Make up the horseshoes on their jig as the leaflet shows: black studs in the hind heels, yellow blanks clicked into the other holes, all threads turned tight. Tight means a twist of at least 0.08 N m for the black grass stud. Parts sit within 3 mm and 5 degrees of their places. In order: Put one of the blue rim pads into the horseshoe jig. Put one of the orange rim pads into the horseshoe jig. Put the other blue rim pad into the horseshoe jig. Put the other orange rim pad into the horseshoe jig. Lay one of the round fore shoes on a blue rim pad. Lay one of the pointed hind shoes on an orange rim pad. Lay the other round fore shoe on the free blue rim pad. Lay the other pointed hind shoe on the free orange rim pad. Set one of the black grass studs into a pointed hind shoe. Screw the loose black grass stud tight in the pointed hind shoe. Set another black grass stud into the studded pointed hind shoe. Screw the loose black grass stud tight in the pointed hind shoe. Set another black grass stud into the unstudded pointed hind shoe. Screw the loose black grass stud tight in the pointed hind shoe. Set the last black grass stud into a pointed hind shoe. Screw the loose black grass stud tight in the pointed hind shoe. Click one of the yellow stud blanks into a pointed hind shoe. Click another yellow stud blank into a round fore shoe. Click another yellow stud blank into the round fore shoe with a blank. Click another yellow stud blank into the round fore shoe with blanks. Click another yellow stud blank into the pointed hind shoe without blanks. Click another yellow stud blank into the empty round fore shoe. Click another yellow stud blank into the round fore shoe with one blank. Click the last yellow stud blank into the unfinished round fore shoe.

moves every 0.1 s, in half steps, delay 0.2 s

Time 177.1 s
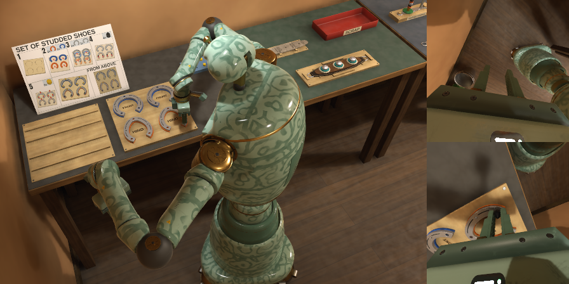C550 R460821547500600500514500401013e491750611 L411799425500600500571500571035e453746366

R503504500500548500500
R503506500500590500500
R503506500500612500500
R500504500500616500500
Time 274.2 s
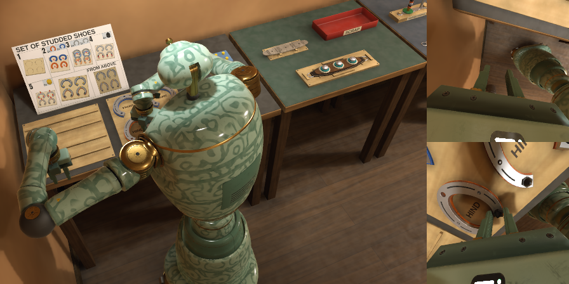C550 R424822532500600500600500496023e474761584 L357799458500600500593500538035e373745387

R501498498500384500500
R500498500500384500500
R500500500500384500500
R500500500500384500500
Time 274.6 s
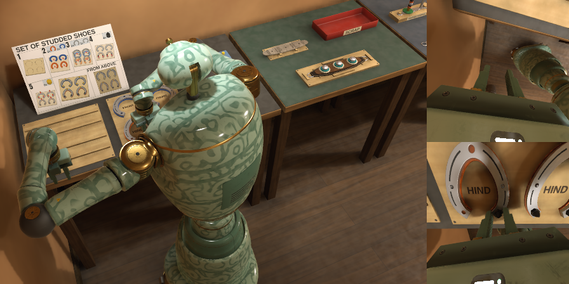C550 R424822532500600500559500581023e472753585 L357799458500600500593500538035e373745387

R500498500500384500500
R501498498500384500500
R501498498500384500500
R500498500500384500500
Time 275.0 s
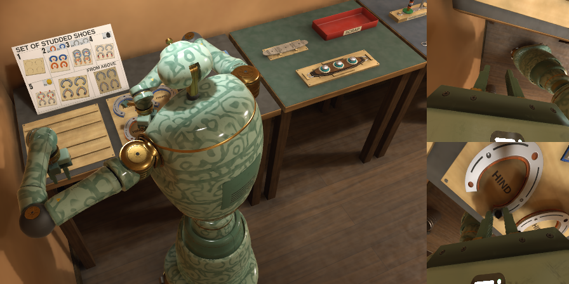C550 R424822532501600500486500599023e470746584 L357799458500600500593500538035e373745387

R500498500500384500500
R502500501500384500500
R503500500500384500500
R501498498502384501500
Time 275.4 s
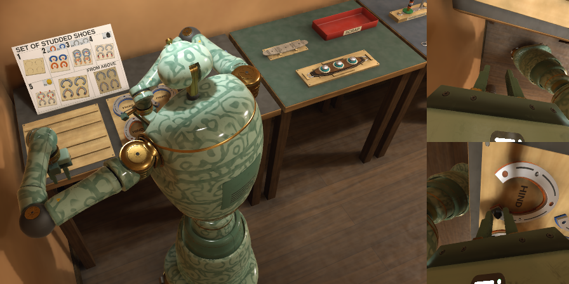C550 R424822532500600500415500553023e469739582 L357799458500600500593500538035e373745387

R500498500502384501500
R500500500500384500500
R500500500500384500500
R501498498501384498500
